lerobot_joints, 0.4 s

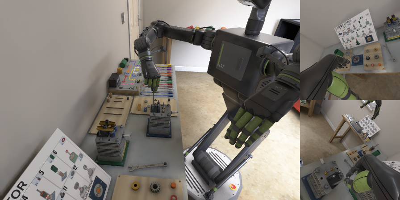R joints 97 50 -96 103 121 -54 -45, 448 -108 224, 3 9 -100, 4 100 9, 0, tips 16 38 124, 17 54 125, 7 45 62, -10 42 56, -22 42 51. L joints 54 71 -16 123 76 -102 37, 405 344 339, 0 0 -100, -100 0 0, 96, tips 15 12 123, 21 -106 124, 4 -106 125, -13 -107 122, -28 -104 102. Torso joints 445. Base. Camera 780 530 652, -36 -74 -56, -90 43 2
{"right_j1.pos": 96.6, "right_j2.pos": 50.2, "right_j3.pos": -95.9, "right_j4.pos": 103.0, "right_j5.pos": 120.8, "right_j6.pos": -54.4, "right_j7.pos": -44.8, "right_grip.pos": 0, "right_thumb_x.pos": 15.7, "right_thumb_y.pos": 38.0, "right_thumb_z.pos": 123.9, "right_index_x.pos": 16.8, "right_index_y.pos": 54.0, "right_index_z.pos": 125.2, "right_middle_x.pos": 6.6, "right_middle_y.pos": 45.2, "right_middle_z.pos": 62.4, "right_ring_x.pos": -10.0, "right_ring_y.pos": 42.5, "right_ring_z.pos": 56.1, "right_little_x.pos": -21.8, "right_little_y.pos": 41.9, "right_little_z.pos": 50.9, "left_j1.pos": 54.1, "left_j2.pos": 70.9, "left_j3.pos": -15.6, "left_j4.pos": 123.3, "left_j5.pos": 75.9, "left_j6.pos": -101.8, "left_j7.pos": 37.3, "left_grip.pos": 100, "left_thumb_x.pos": 15.0, "left_thumb_y.pos": 12.0, "left_thumb_z.pos": 123.1, "left_index_x.pos": 21.1, "left_index_y.pos": -105.7, "left_index_z.pos": 124.2, "left_middle_x.pos": 4.0, "left_middle_y.pos": -106.2, "left_middle_z.pos": 125.3, "left_ring_x.pos": -12.6, "left_ring_y.pos": -106.9, "left_ring_z.pos": 121.5, "left_little_x.pos": -28.2, "left_little_y.pos": -104.4, "left_little_z.pos": 102.2, "t1.pos": 445.3, "forward.pos": 0.0, "left.pos": 0.0, "turn_left.pos": 0.0}

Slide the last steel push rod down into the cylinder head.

{"right_j1.pos": 95.3, "right_j2.pos": 50.0, "right_j3.pos": -99.2, "right_j4.pos": 103.1, "right_j5.pos": 120.4, "right_j6.pos": -50.8, "right_j7.pos": -47.0, "right_grip.pos": 0, "right_thumb_x.pos": 17.1, "right_thumb_y.pos": 48.0, "right_thumb_z.pos": 120.8, "right_index_x.pos": 18.3, "right_index_y.pos": 44.1, "right_index_z.pos": 121.5, "right_middle_x.pos": 6.6, "right_middle_y.pos": 45.2, "right_middle_z.pos": 62.3, "right_ring_x.pos": -10.2, "right_ring_y.pos": 42.7, "right_ring_z.pos": 56.0, "right_little_x.pos": -21.4, "right_little_y.pos": 41.9, "right_little_z.pos": 50.8, "left_j1.pos": 54.7, "left_j2.pos": 70.7, "left_j3.pos": -15.7, "left_j4.pos": 123.1, "left_j5.pos": 76.0, "left_j6.pos": -102.3, "left_j7.pos": 37.3, "left_grip.pos": 100, "left_thumb_x.pos": 15.0, "left_thumb_y.pos": 12.0, "left_thumb_z.pos": 123.1, "left_index_x.pos": 21.1, "left_index_y.pos": -105.6, "left_index_z.pos": 124.2, "left_middle_x.pos": 4.0, "left_middle_y.pos": -106.2, "left_middle_z.pos": 125.3, "left_ring_x.pos": -12.6, "left_ring_y.pos": -106.9, "left_ring_z.pos": 121.5, "left_little_x.pos": -28.2, "left_little_y.pos": -104.4, "left_little_z.pos": 102.2, "t1.pos": 443.3, "forward.pos": 0.0, "left.pos": 0.0, "turn_left.pos": 0.0}
